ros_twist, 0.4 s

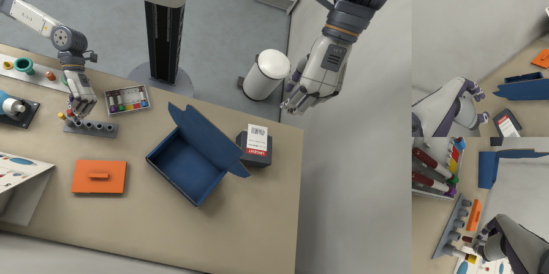R 522 -125 891, 75 -32 -58, 39 92 0, 1, tips 15 35 125, 16 59 126, 6 44 67, -10 41 60, -21 40 54. L 459 424 1215, 0 0 -100, -100 0 0, 30, tips 15 -24 124, 24 -69 125, 7 -70 125, -10 -40 66, -21 -39 60. Camera 745 222 1612, -34 10 -93, -20 96 18

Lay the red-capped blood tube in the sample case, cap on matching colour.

right_twist: {linear: {x: -0.090, y: 0.067, z: 0.010}, angular: {x: -0.03, y: 0.49, z: 0.21}}
right_gripper: {position: 0.000}
right_thumb: {thumb_x: 0.000, thumb_y: 0.000, thumb_z: 0.000}
right_index: {index_x: 0.000, index_y: 0.000, index_z: 0.000}
right_middle: {middle_x: 0.000, middle_y: 0.000, middle_z: 0.000}
right_ring: {ring_x: 0.000, ring_y: 0.000, ring_z: 0.000}
right_little: {little_x: 0.000, little_y: 0.000, little_z: 0.000}
left_twist: {linear: {x: 0.000, y: 0.000, z: 0.000}, angular: {x: 0.00, y: 0.00, z: 0.00}}
left_gripper: {position: 0.030}
left_thumb: {thumb_x: 0.000, thumb_y: 0.000, thumb_z: 0.000}
left_index: {index_x: 0.000, index_y: 0.000, index_z: 0.000}
left_middle: {middle_x: 0.000, middle_y: 0.000, middle_z: 0.000}
left_ring: {ring_x: 0.000, ring_y: 0.000, ring_z: 0.000}
left_little: {little_x: 0.000, little_y: 0.000, little_z: 0.000}
